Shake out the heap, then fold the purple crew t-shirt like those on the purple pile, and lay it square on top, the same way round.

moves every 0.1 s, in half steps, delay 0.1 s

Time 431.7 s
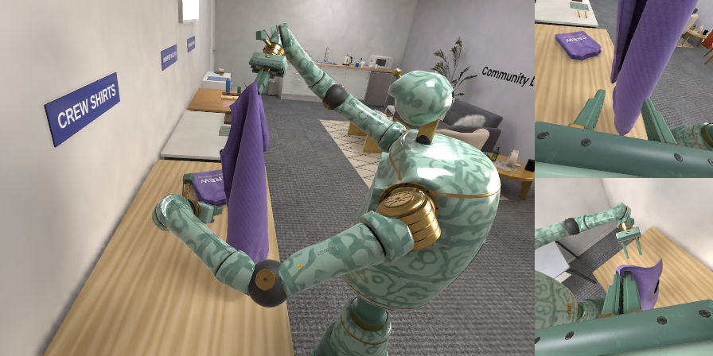C528 R495554491470571436410500543002e568560533 L468635452533544584593499464049e511620363

L492486567509512499497
L494488556507512500500
L494490546504510499500
L497494527503504500500
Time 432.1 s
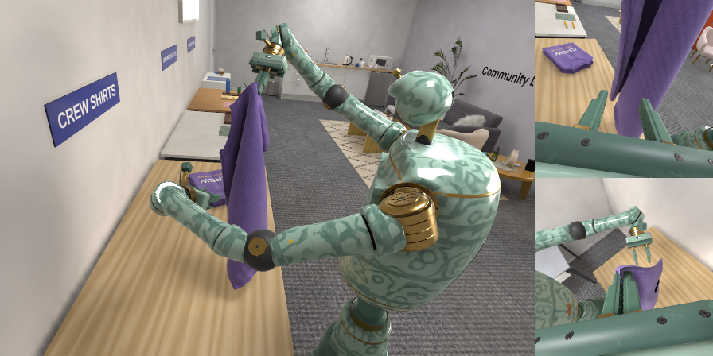C528 R495554492470571436410500543002e568560533 L467632465542539582589500455046e507615382

hold
hold
hold
hold
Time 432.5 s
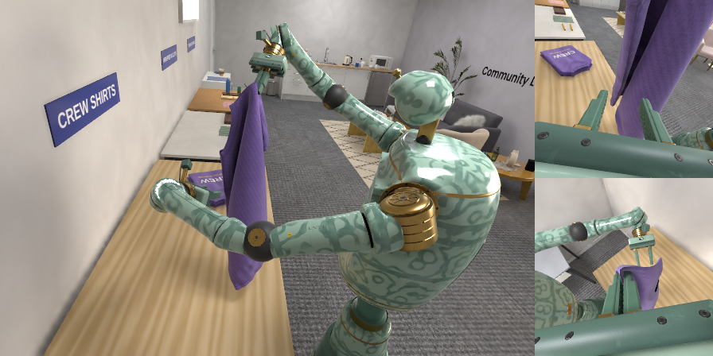C528 R495554491470571436410500543002e568560533 L466632467542538582589500454046e506613387

hold
hold
hold
hold
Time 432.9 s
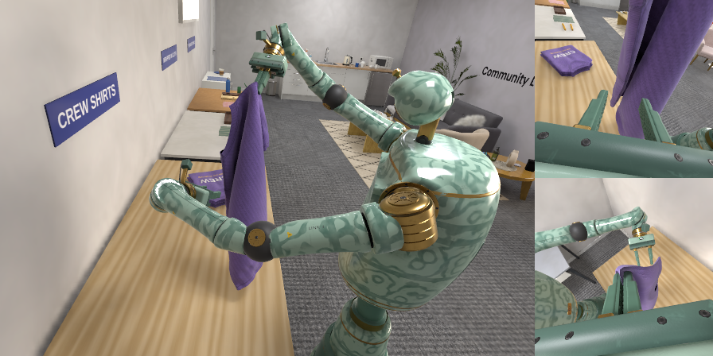C528 R495554492470571436410500543002e568560533 L466632468542538582589500454046e506613387

hold
hold
hold
hold
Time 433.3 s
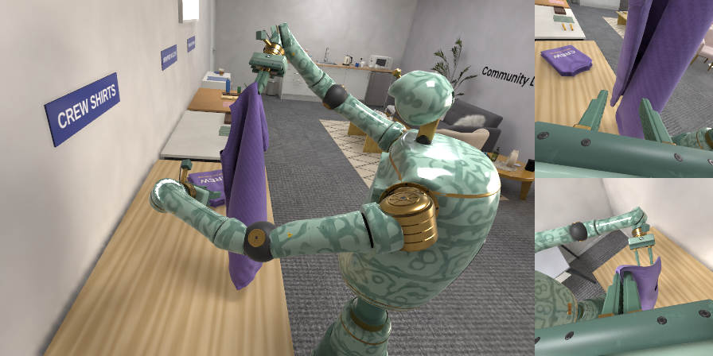C528 R495554492470571436410500543002e568560533 L466632467542538582589500454046e506613386

hold
hold
hold
hold
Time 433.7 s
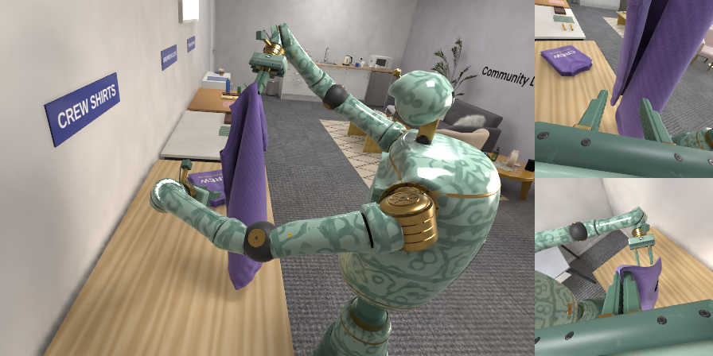C528 R495554491470571436410500543002e568560533 L466632467542538582589500455046e506613386

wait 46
L505502511
L512506523500500500497
L516512533
L517512537
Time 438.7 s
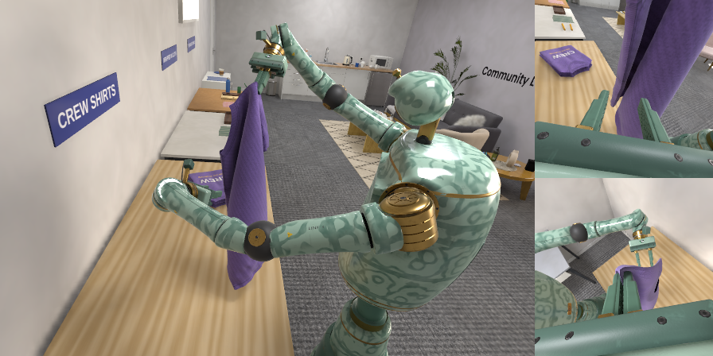C528 R495554491470571436410500543002e568560533 L468633471542538582589500454043e507614388

L519514543
L521516546502500499500
L522516548
L521516546500500500497
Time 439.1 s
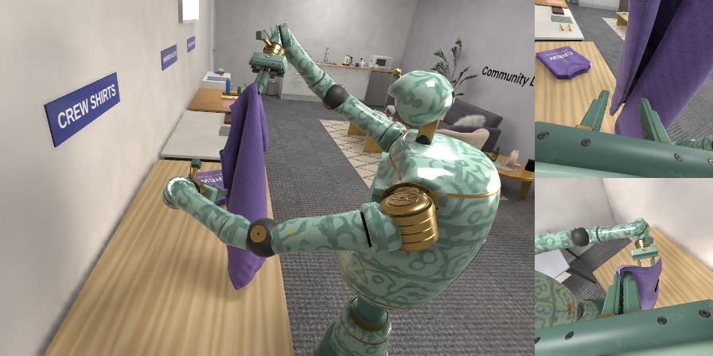C528 R495554491470571436410500543002e568560533 L472636480543537582589500454043e508615393

L520514545
L518512542
L515510534500500500500
L511508526
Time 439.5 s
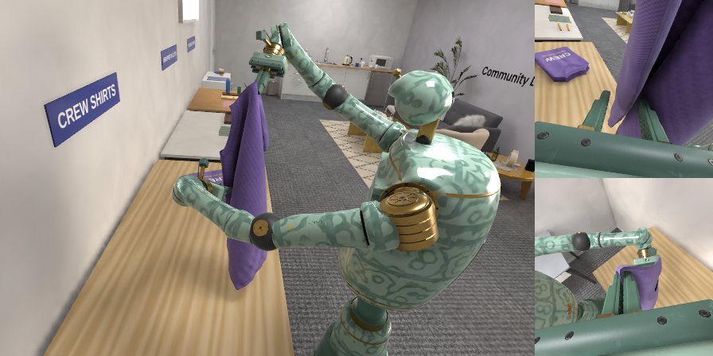C528 R495554492470571436410500543002e568560533 L476639489543537582589500454040e510616400

L508504514
hold
L502500499
L502500499500500500460
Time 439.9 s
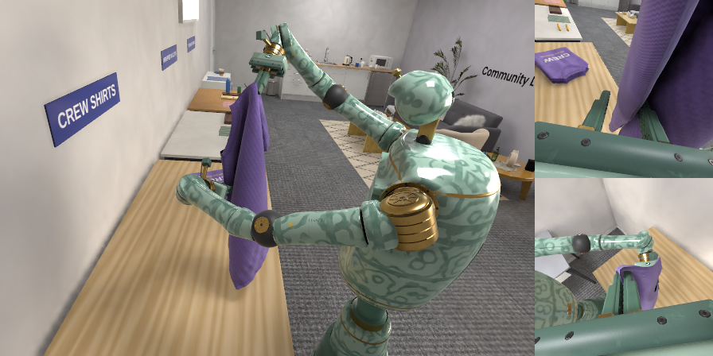C528 R495554492470571436410500543002e568560533 L477640492543537582589500454040e511616403

hold
hold
hold
hold
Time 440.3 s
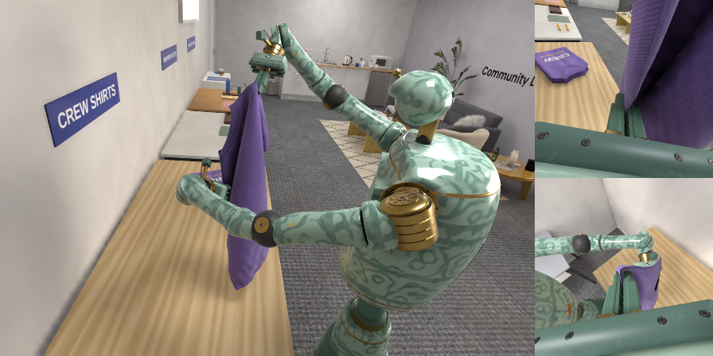C528 R495554492470571436410500543002e568560533 L477640492543537582589500454002e511616403

hold
hold
hold
hold
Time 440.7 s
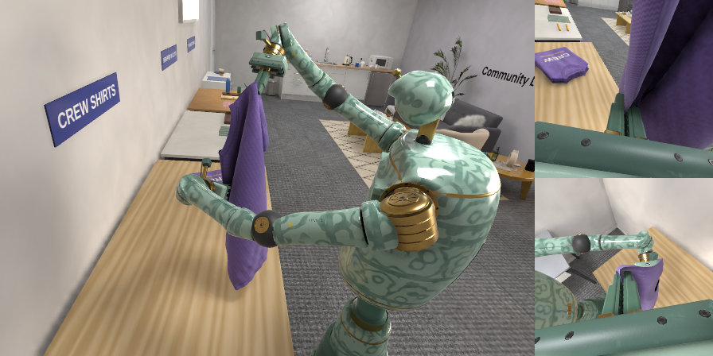C528 R495554492470571436410500543002e568560533 L477640492543537582589500454002e511616403

hold
hold
hold
hold
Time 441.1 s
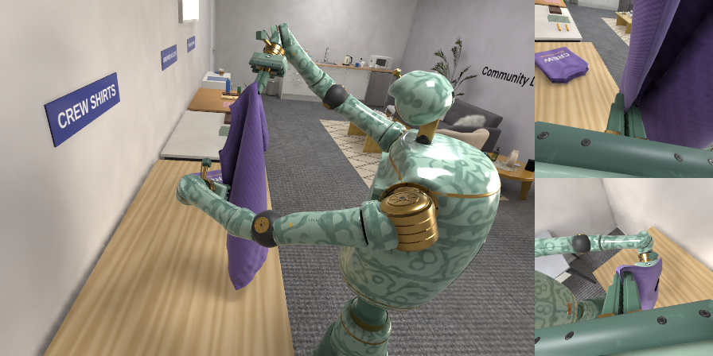C528 R495554492470571436410500543002e568560533 L477640492543537582589500454002e511616403

hold
hold
hold
hold
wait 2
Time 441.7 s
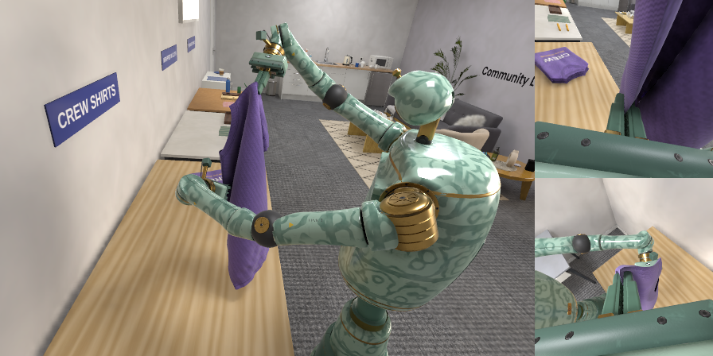C528 R495554492470571436410500543002e568560533 L477640492543537582589500454002e511616403

hold
hold
hold
hold
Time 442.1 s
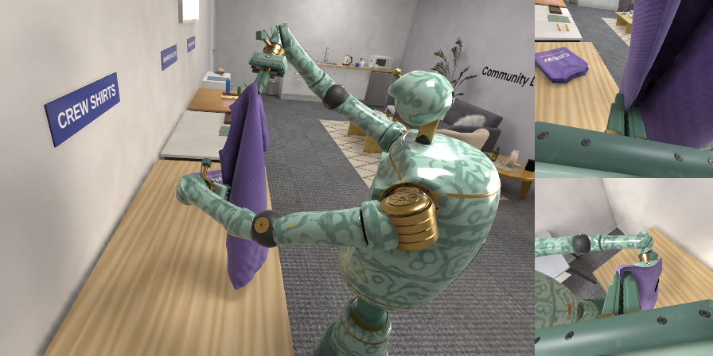C528 R495554492470571436410500543002e568560533 L477640492543537582589500454002e511616403

hold
hold
R506500495503504498500 L502488482492504506500
R513500491505508496500 L503478463484508512500
R518500487508510497500 L504474455479510515500e481476457
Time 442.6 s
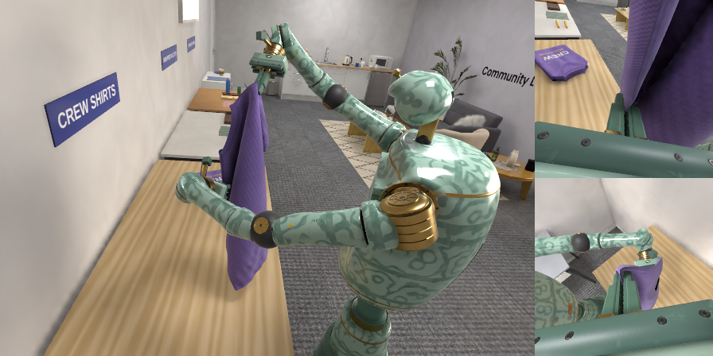C528 R496554491469572438410500545002e568560533 L477639490543542580588500452002e511616402

R518500487506508495500 L506476454479510515500
R517500490506508495500 L504474455479510515500
R515502489506508495500 L503474456479510515500
R515502489506510495500 L503474456479510515500
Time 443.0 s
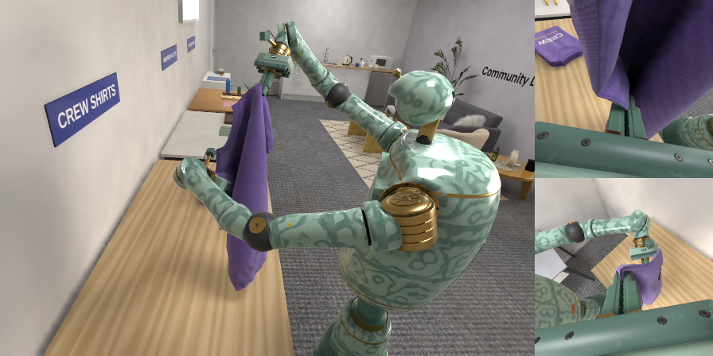C528 R499554489467576443414501551002e570559535 L478634480542558570584503446002e507611393

R515502489506510495500 L503472456479510515500
R516500488505508496500 L503472456478510514500
R517500490505508496500 L502472454478510514500
R516500491506510495500 L502474454479510515500
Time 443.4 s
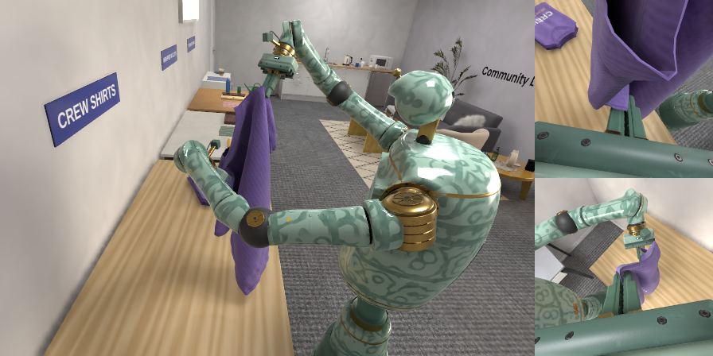C528 R502555486466579449417501556002e572557536 L478628471540572556580503440002e504604388

R515500489506510495500 L502474454479510515500
R516502488508508497500 L502472454481510514500
R516502488508510497500 L503470453481510514500
R516500488506510495500 L503472456478510514500
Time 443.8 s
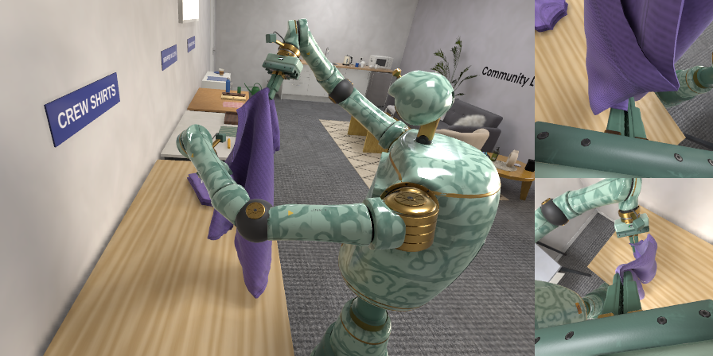C528 R505555484465583456421500562002e573555536 L478622461534584542576502435002e502597384

R516500488506510495500 L500472456479510515500
R515504487505510496500 L493472463480510517500
R513510483504510495500 L484472467484510519500
R513512481502510496500 L479472474485510521500
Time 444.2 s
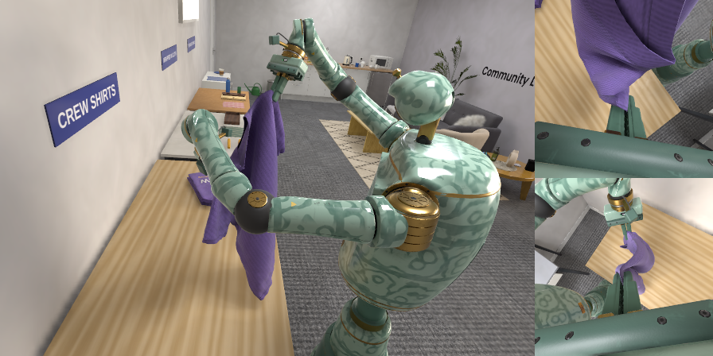C528 R508556481465585462426500568002e575552536 L477617453526593527570501429002e502589381

R512512479502510496500 L477472475485510521500
R512510479502510496500 L479472474485510521500
R513510481502510496500 L479472471485510521500
R513510481503512498500 L479472471485510521500
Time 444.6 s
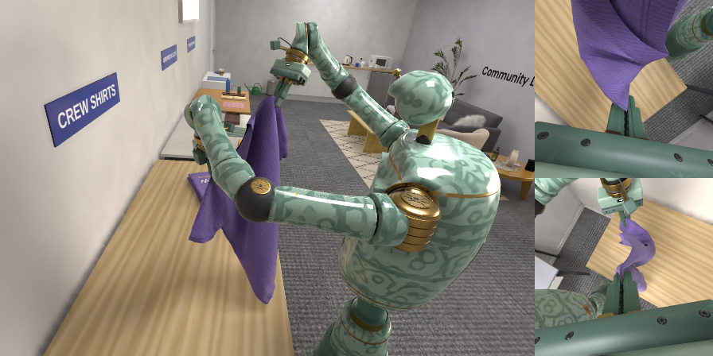C528 R510559477465587466432501573002e575550535 L472611447513598516565504424002e502582381

R513510481505512496500 L479470474485510521500
R512510479504510495500 L479472474485510521500
R512512479502510496500 L479472474485510521500
R513510481502510496500 L476470473485510521500
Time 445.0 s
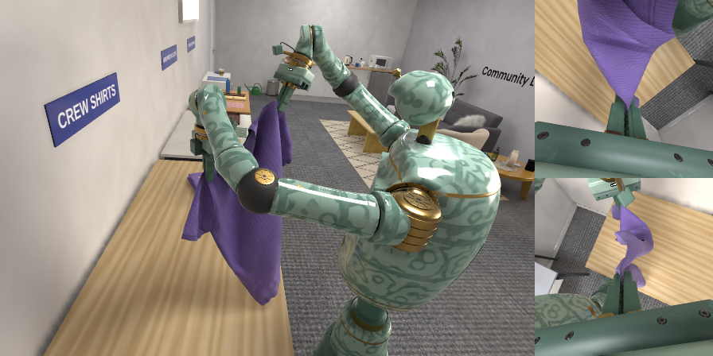C528 R512561473465589471438501578002e575548534 L467605442499600505558505419002e502577381

R513510481502512496500 L477470472485510521500e504468495
R513512481502512496500 L479468474485510521500e506470491
R513510481503510498500 L479468474486510522500e505474489
R513510481505510496500 L479470474486508522500e505476489
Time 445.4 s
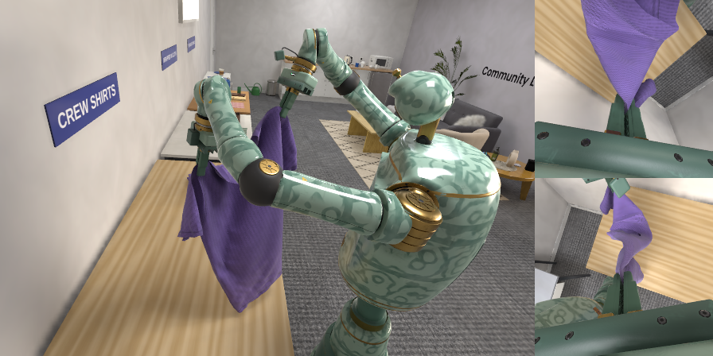C528 R514564469465590476445501583002e576546532 L462599436484599495552504414002e503571380

R513512481504512495500 L479470474485508521500e506480488
R512512479502512496500 L479470474485510521500
R513510481502510496500 L477468475485510521500
R513510481502510496500 L477466475484510522500e505486489
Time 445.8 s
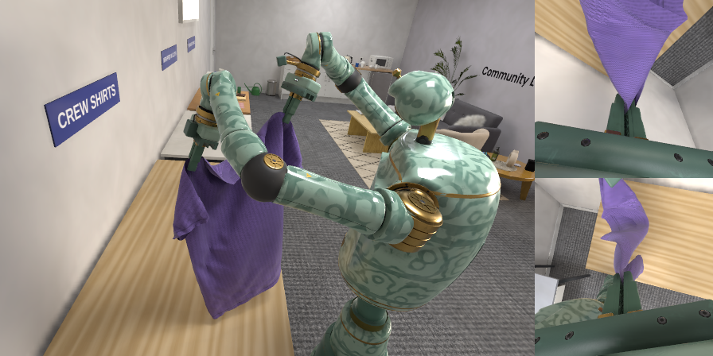C528 R517567464465592481452500588002e576543529 L457593431468594487545503411002e504567377

R514510478503512498500 L477468475485510521500e505482486
R510514463503514498500 L470474479488512521500
R506516447502516496500 L462478485492514520500
R501518440502518496500 L457480492494514519500
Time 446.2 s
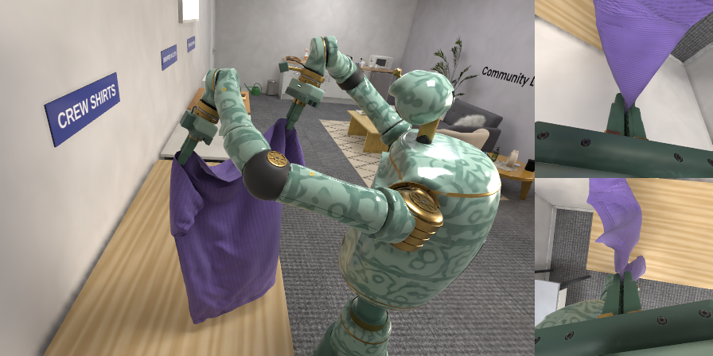C528 R519569458466593486460499592002e575540524 L451587426453586481538500407002e505565375

R503518439500518497500 L455480493495514521500
R504518440500518497500 L458480493494514522500
R504518440500518497500 L460478492494514522500
R504518440500518497500 L458476493494514522500
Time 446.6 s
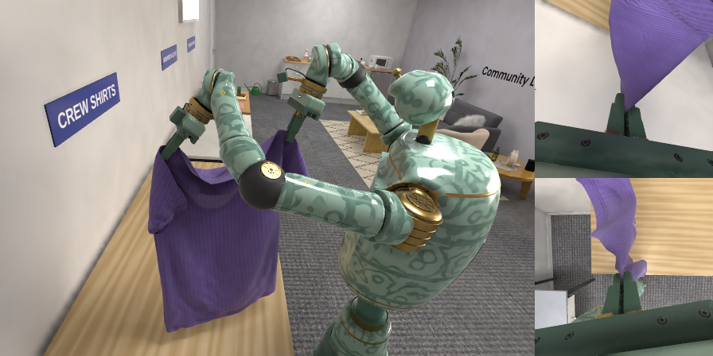C528 R519573445467594491473500596002e573536512 L441583425439578483528501404002e504570375

R506518439500518497500 L458478493494514522500
R506518439500518497500 L458480493492516520500
R504518443500516497500 L461480494494514519500
R503510466 L478484496497508512500
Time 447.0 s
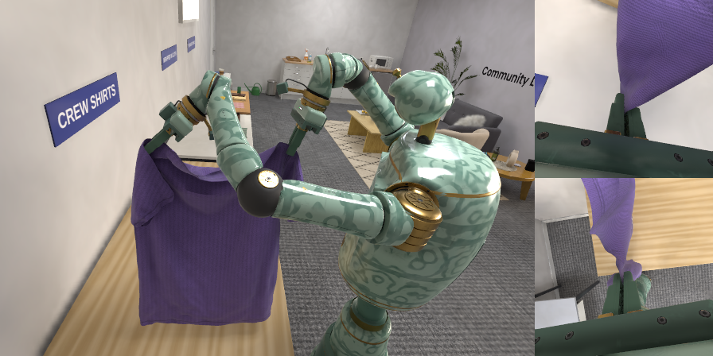C528 R519577432469595496485499599002e571534499 L432579423427567487518500402002e503573374

R503504488500504500500 L494494499499504506500
hold
R502498503
hold
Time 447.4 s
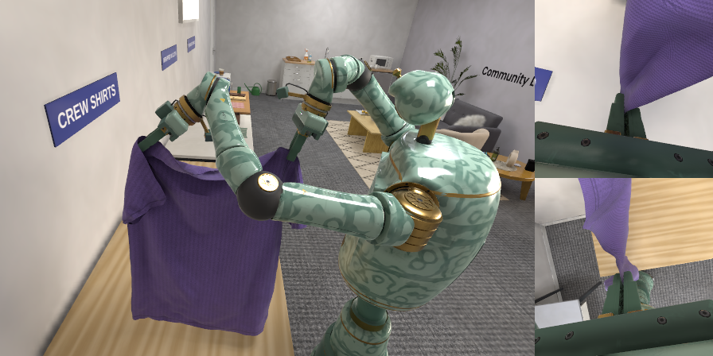C528 R520579429469595497489499599002e571533494 L430577423424564488515500401002e503574372

hold
hold
R500498500
L501498502
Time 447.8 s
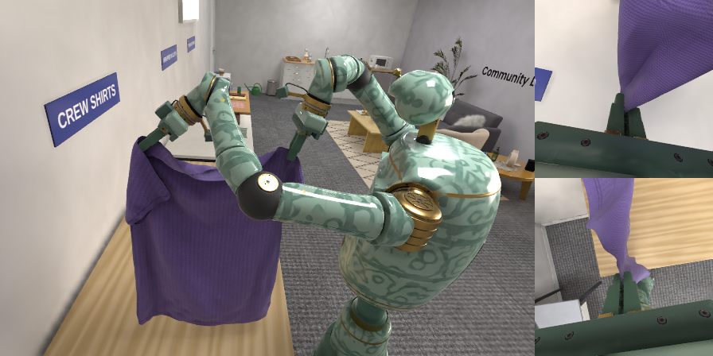C528 R519578429469595497488499599002e571533494 L430577423424564488515500401002e503574372

hold
R502500499
hold
hold
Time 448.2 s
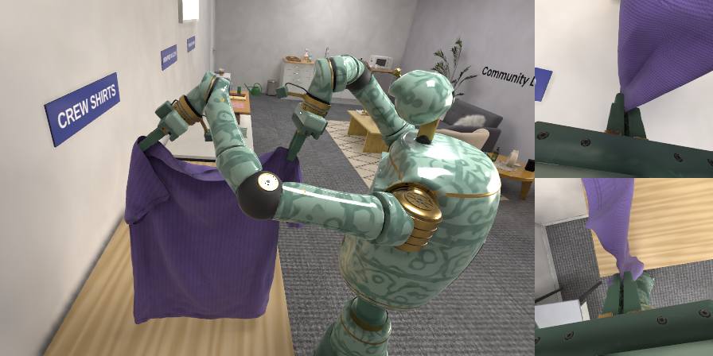C528 R519578429469595497488499599002e571534494 L429577423424564488515500401002e503574372

hold
hold
hold
hold
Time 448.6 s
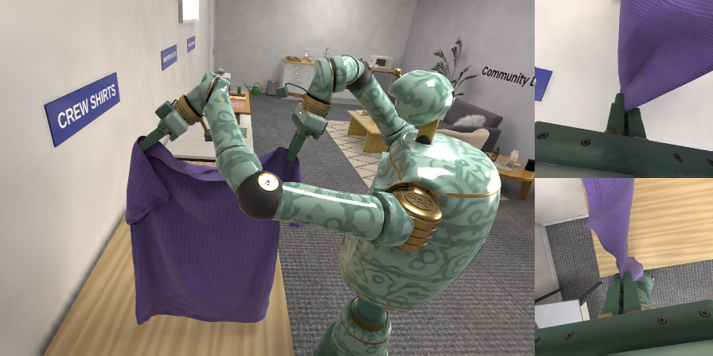C528 R519578429469595497488499599002e570534493 L429577423424564488515500401002e503574372

hold
hold
hold
hold
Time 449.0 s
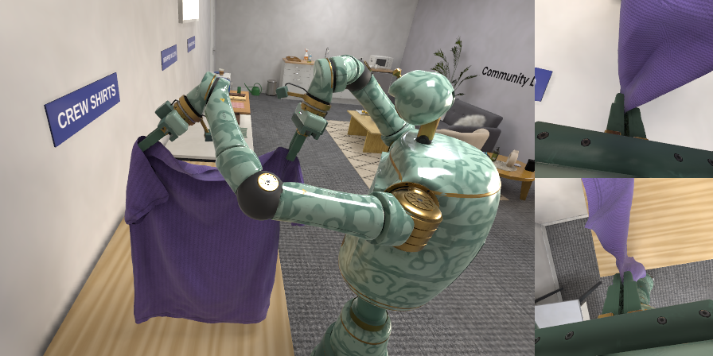C528 R519578429469595497488499599002e570534493 L429577423424564488515500401002e503574372

hold
hold
hold
hold
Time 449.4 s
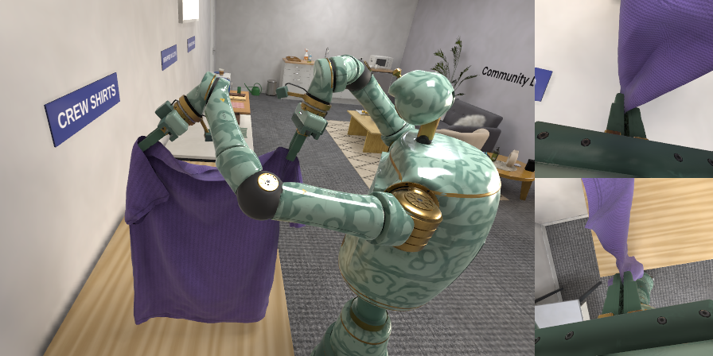C528 R519578429469595497488499599002e570534493 L429577423424564488515500401002e503574372

hold
hold
hold
hold
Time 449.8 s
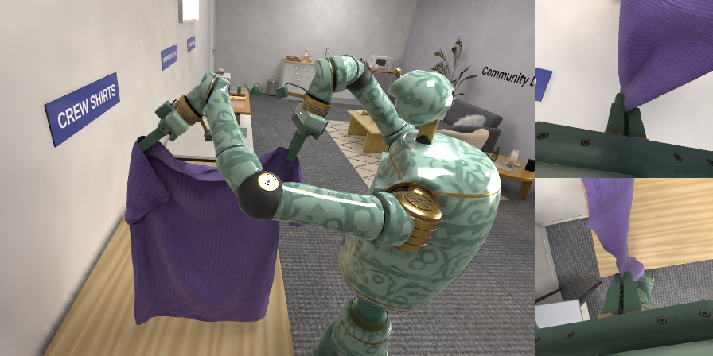C528 R519578429469595497488499599002e570534493 L429577423424564488515500401002e503574372

hold
hold
R508490501 L497488500
R513480501 L490480500
R516474501 L487474499
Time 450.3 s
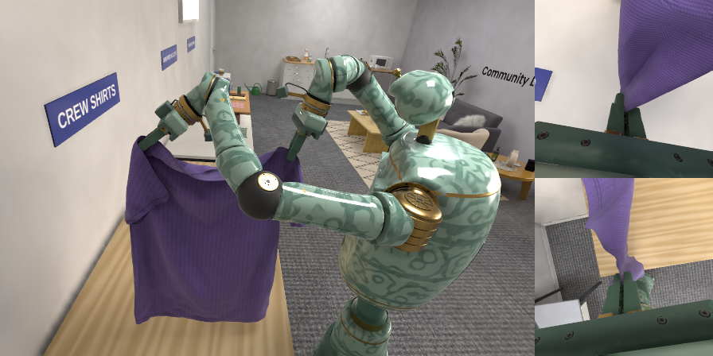C528 R520578429469595497488499599002e571533494 L429577423424564488515500401002e503574373

R516470508 L489470505
R506456540 L490452537501500502500
R497442568 L493440569
R498458558 L500456559
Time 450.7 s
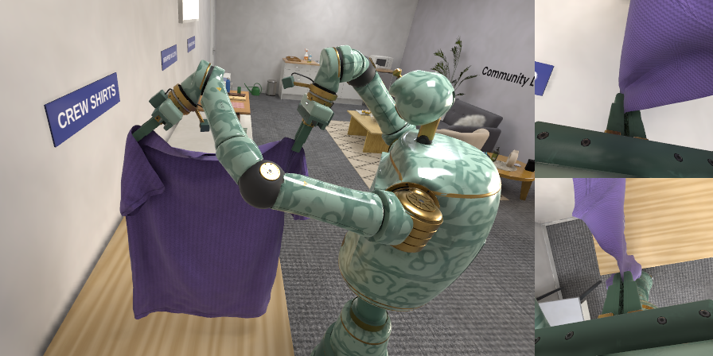C528 R522571432469595497488499599002e574530496 L426570425424564489515500401002e504569380

R503492518 L503490518
R506546439 L504546440
R507584387 L504586386
R505568405 L504570406
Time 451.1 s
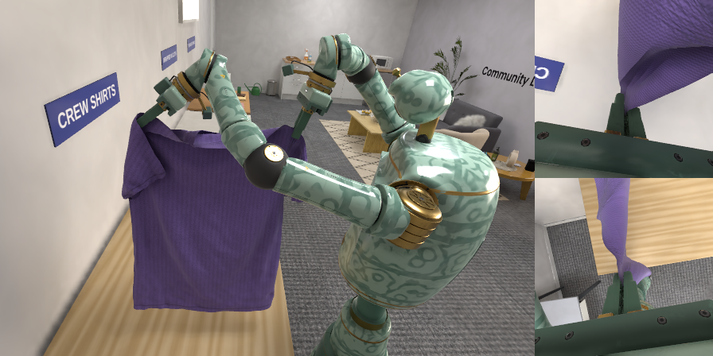C528 R522570436469595496489500599002e574530497 L427568430424563488515500401002e504569382

R503518473 L503520470
R501452566 L501450566
R498410620 L499408622
R498430593 L502428595
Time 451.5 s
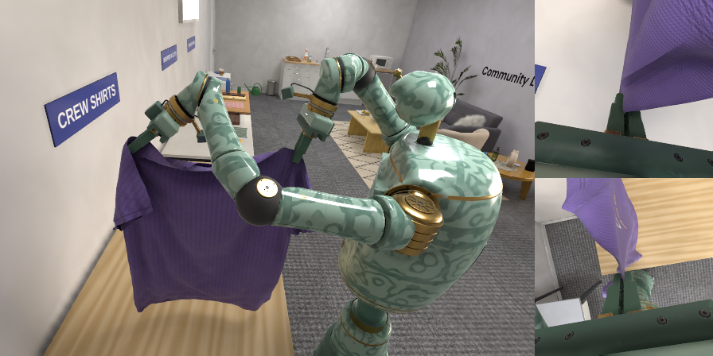C528 R522575427469595498488499599002e573531493 L426574420424564489515501401002e503573375

R499480523 L502478523
R501546430 L500546428
R506586378 L503588377
R506570409 L505572408
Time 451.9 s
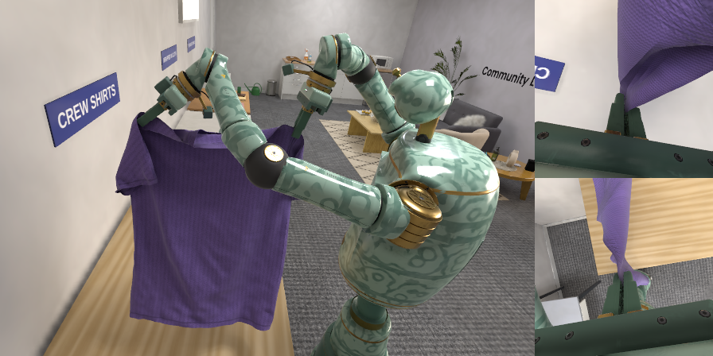C528 R522569436469595496489500599002e574530498 L427568430424563488515500401002e504569382

L506526474
R505500531 L506498533
R503496552 L503496552
R499498530 L498498531
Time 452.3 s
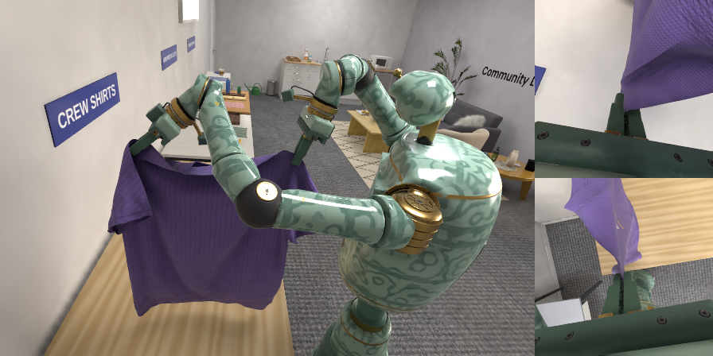C528 R522578425469595497488499599002e571532491 L427577419424564489515501401002e503576371

R498500501
R500500490502500499500 L499500488
hold
hold
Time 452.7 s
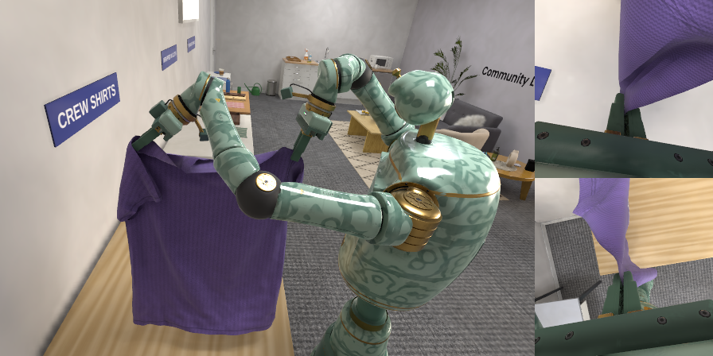C528 R522579429469595497488499599002e572532495 L426578422424564489515500401002e503575374

hold
hold
hold
L501498494
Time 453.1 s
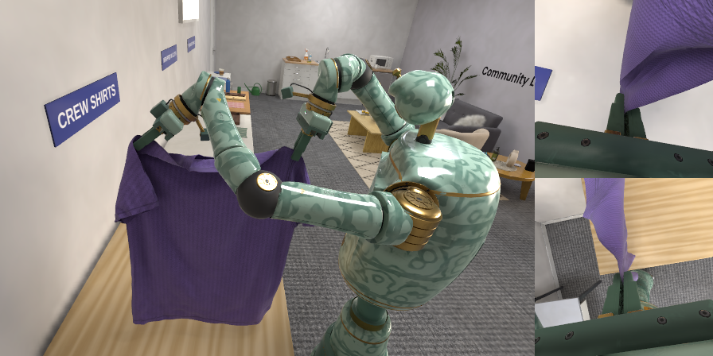C528 R522578430469595497488500599002e572533495 L427577423424564488515500401002e503575374

R500498497 L500498497
L500498500
hold
hold
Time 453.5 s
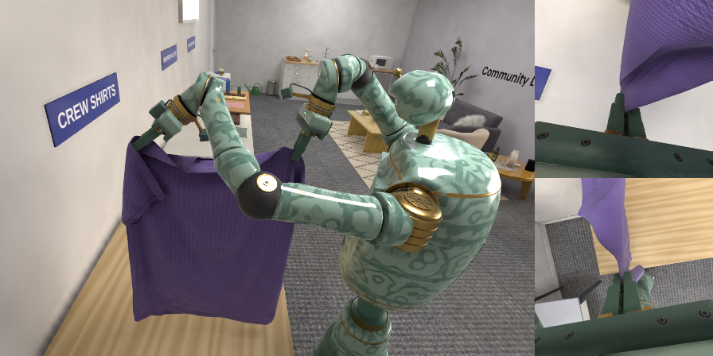C528 R522578429470595497488500599002e571533495 L426577422424564489515500401002e503575374

hold
hold
hold
hold
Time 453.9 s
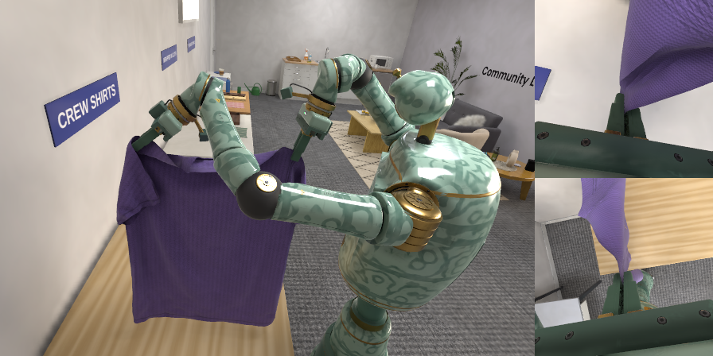C528 R522578429469595497488500599002e571533495 L426577422424564489515500401002e503575374

hold
hold
hold
hold
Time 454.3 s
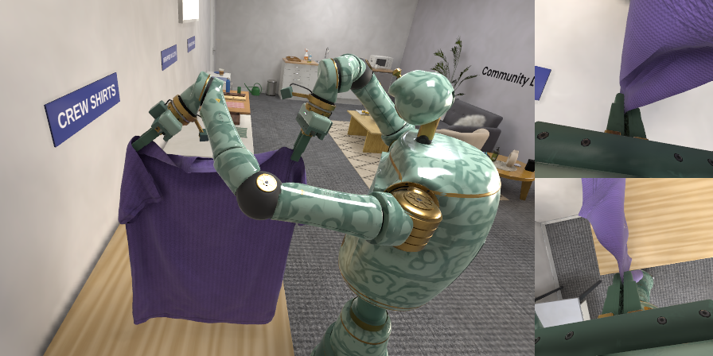C528 R522578429469595497488500599002e571533495 L426577422424564489515500401002e503575374

hold
hold
hold
hold
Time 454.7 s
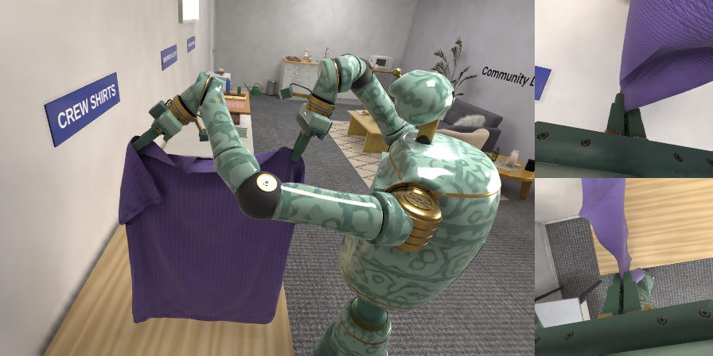C528 R522578429469595497488500599002e571533495 L426577422424564489515500401002e503575374

hold
hold
hold
hold
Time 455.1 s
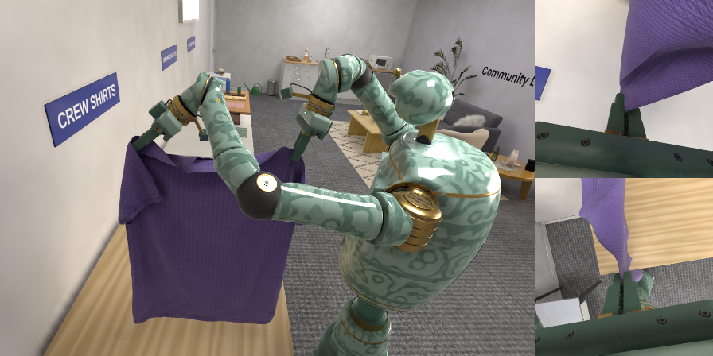C528 R522578429469595497488500599002e571533495 L426577422424564489515500401002e503575374

hold
hold
hold
hold
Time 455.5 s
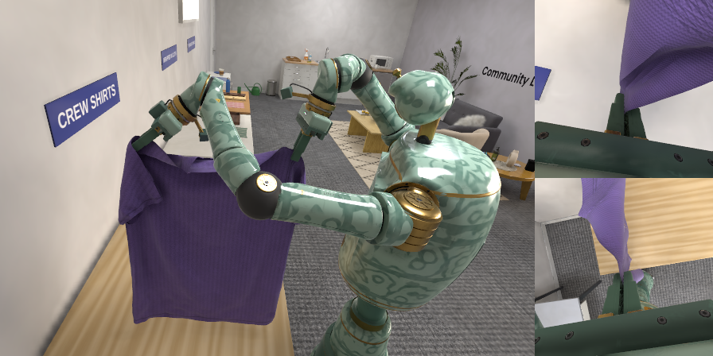C528 R522578429469595497488500599002e571533495 L426577422424564489515500401002e503575374

hold
hold
hold
hold
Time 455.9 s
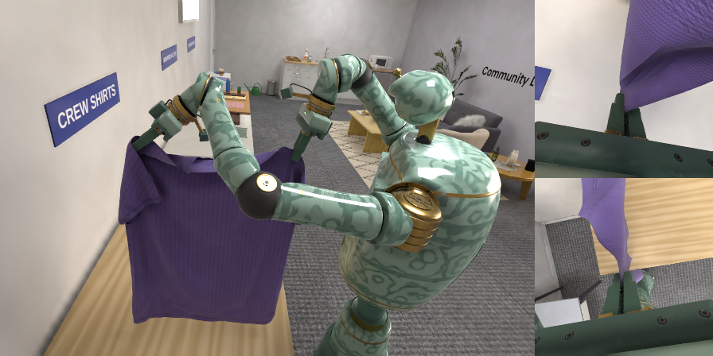C528 R522578429469595497488500599002e571533495 L426577422424564489515500401002e503575374

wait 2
R506528505 L499528506498500501500
R511556512500500497500 L495558511498500504500
R512570516501500494500 L492572513497500507500
R510568517500500493500 L492570516500500507500
